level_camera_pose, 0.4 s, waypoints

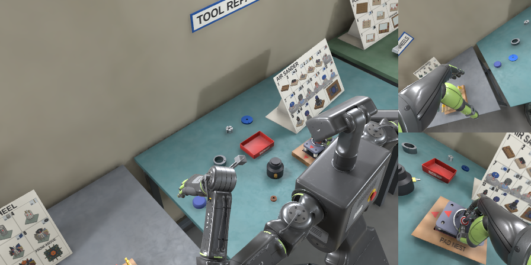R 407 1351 1283, -16 98 -13, -60 1 80, 12, tips 18 28 107, 18 64 108, 6 45 64, -10 42 57, -22 41 52. L -86 1018 760, 0 100 0, 72 0 -69, 96, tips 15 12 123, 21 -106 124, 4 -106 125, -13 -107 122, -28 -104 102. Base. Camera 2266, -7 69 72, 100 10 0
R602838571484598487440501580012t500500500i500500500m500500500r500500500l500500500 L478754440500600500572500431096t500500500i500500500m500500500r500500500l500500500 B500500500

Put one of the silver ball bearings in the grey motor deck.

R602838571484598486440501580022t499492501i499509499m500498503r500498502l500500502
